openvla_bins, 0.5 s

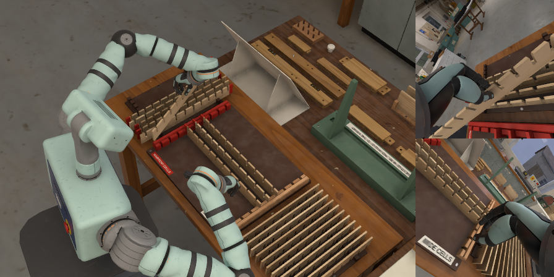R 58 178 1686, 0 62 79, 80 -47 37, 20, tips 12 23 105, 18 56 106, 4 56 105. L -87 -172 1983, -1 61 79, 91 33 -24, 2, tips 12 -32 104, 17 -45 106, 4 -47 105. Base. Camera 1585, 0 -62 -78

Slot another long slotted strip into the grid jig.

128 128 128 128 128 128 63 128 128 128 128 128 128 128 128 128 159 182 83 129 84 76 0 128 128 128 128 128 128 128 128 128 128 128 128
